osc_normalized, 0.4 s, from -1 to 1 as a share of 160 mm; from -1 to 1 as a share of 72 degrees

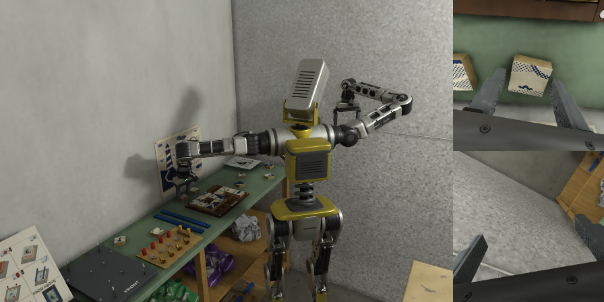R 313 -344 369, 0 0 -100, 0 100 0, 110. L 351 564 30, 12 10 -99, -63 77 0, 56. Base. Camera -1419 471 920, 93 -9 -35, -11 -99 -6

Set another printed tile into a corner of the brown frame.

[0.000, 0.000, 0.000, 0.000, 0.000, 0.000, -1.00, -0.002, 0.000, -0.045, 0.000, 0.000, 0.000, 0.37, 0.000, 0.000, 0.000]
